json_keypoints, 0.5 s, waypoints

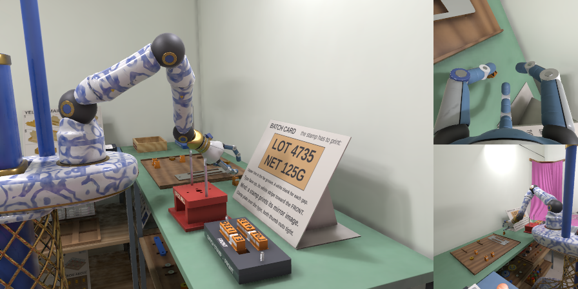R 592 64 81, 79 16 -59, 43 -84 35, 41, tips 0 -29 146, 25 14 146, -25 14 147. Base. Camera 102 -1217 422, 31 93 -18, 95 -32 -3
{"arm": {"points": [497.7, 45.2, 152.1, 579.3, 89.5, 70.2, 605.4, 38.3, 91.4], "thumb": [0.0, -28.6, 146.3], "index": [25.0, 14.1, 146.1], "middle": [-24.6, 14.4, 146.5]}, "base": [0.0, 0.0, 0.000]}

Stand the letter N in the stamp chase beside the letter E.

{"arm": {"points": [541.1, 55.2, 185.6, 581.9, 86.0, 74.0, 610.5, 45.2, 84.9], "thumb": [0.0, -22.8, 145.8], "index": [18.7, 10.9, 145.2], "middle": [-18.4, 10.4, 145.2]}, "base": [0.0, -0.1, 0.000]}
